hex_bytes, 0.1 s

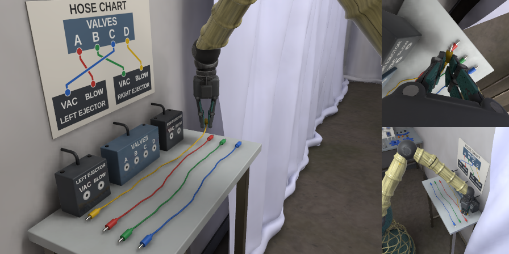R 42 401 1025, 0 100 0, 100 0 -2, 12. Camera 1384, -1 38 92, 100 2 0

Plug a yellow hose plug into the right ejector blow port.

7E27EC8057FD80371CFFF
